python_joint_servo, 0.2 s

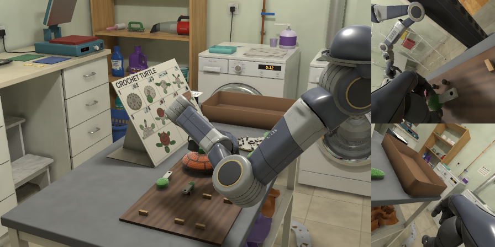R joints 66 -32 -15 131 15 -47 -27, 325 -380 46, 28 -20 -94, 77 -54 34, 27, tips 15 18 124, 15 75 125, 6 44 74, -10 40 66, -21 39 60. L joints 42 49 -65 79 90 -103 -114, 429 129 50, 14 -29 -95, 78 63 -8, 16, tips 15 -24 124, 15 -68 125, 7 -43 67, -10 -40 59, -21 -40 54. Torso joints 554. Base. Camera -176 1064 597, 59 -73 -35, -78 -63 0
right.servo_j([1.152, -0.563, -0.257, 2.295, 0.262, -0.820, -0.479])
right.gripper.move(0.027)
right.move_thumb(0.015, 0.018, 0.124)
right.move_index(0.015, 0.075, 0.125)
right.move_middle(0.006, 0.044, 0.074)
right.move_ring(-0.010, 0.040, 0.066)
right.move_little(-0.021, 0.039, 0.060)
left.servo_j([0.740, 0.864, -1.138, 1.374, 1.578, -1.799, -1.991])
left.gripper.move(0.016)
left.move_thumb(0.015, -0.024, 0.124)
left.move_index(0.015, -0.068, 0.125)
left.move_middle(0.007, -0.043, 0.067)
left.move_ring(-0.010, -0.040, 0.059)
left.move_little(-0.021, -0.040, 0.054)
torso.move(0.554)
base.move(0.000, 0.000, 0.000)

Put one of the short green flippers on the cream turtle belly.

right.move_index(0.015, 0.076, 0.125)
left.servo_j([0.738, 0.866, -1.136, 1.375, 1.581, -1.801, -1.987])
left.gripper.move(0.002)
left.move_thumb(0.016, -0.036, 0.122)
left.move_index(0.016, -0.058, 0.123)
left.move_middle(0.007, -0.043, 0.064)
left.move_ring(-0.010, -0.041, 0.057)
left.move_little(-0.021, -0.040, 0.053)
